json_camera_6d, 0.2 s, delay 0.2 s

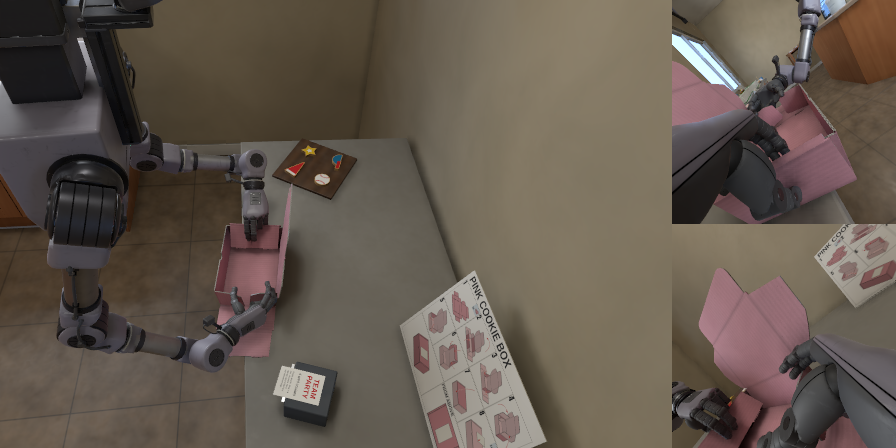R -233 181 1353, -9 -67 74, 100 -8 5, 77, tips 14 -3 124, 24 88 125, 5 90 125, -11 40 66, -27 38 60. L -268 28 1524, -5 83 56, -14 -56 82, 35, tips 15 -21 124, 23 -71 125, 5 -72 126, -12 -42 57, -28 -39 52. Base. Camera 1252, 8 -64 -76
{"right": {"position": [-0.233, 0.181, 1.353], "rotation": [-0.031, -0.740, -0.672, 0.995, -0.084, 0.047], "gripper": 0.077, "thumb": [0.014, -0.003, 0.124], "index": [0.024, 0.088, 0.125], "middle": [0.005, 0.090, 0.125], "ring": [-0.011, 0.040, 0.066], "little": [-0.027, 0.038, 0.060]}, "left": {"position": [-0.268, 0.028, 1.524], "rotation": [-0.989, 0.038, -0.140, -0.137, -0.561, 0.816], "gripper": 0.035, "thumb": [0.015, -0.021, 0.124], "index": [0.023, -0.071, 0.125], "middle": [0.005, -0.072, 0.126], "ring": [-0.012, -0.042, 0.057], "little": [-0.028, -0.039, 0.052]}, "base": [0.000, 0.000, 0.000]}

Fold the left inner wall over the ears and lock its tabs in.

{"right": {"position": [-0.235, 0.184, 1.356], "rotation": [-0.032, -0.741, -0.671, 0.995, -0.084, 0.046], "gripper": 0.065, "thumb": [0.015, 0.005, 0.124], "index": [0.025, 0.089, 0.126], "middle": [0.005, 0.089, 0.125], "ring": [-0.011, 0.040, 0.066], "little": [-0.027, 0.038, 0.060]}, "left": {"position": [-0.268, 0.028, 1.524], "rotation": [-0.989, 0.037, -0.141, -0.138, -0.562, 0.816], "gripper": 0.033, "thumb": [0.015, -0.023, 0.123], "index": [0.022, -0.071, 0.125], "middle": [0.005, -0.071, 0.126], "ring": [-0.012, -0.042, 0.057], "little": [-0.027, -0.039, 0.052]}, "base": [0.000, 0.000, 0.000]}
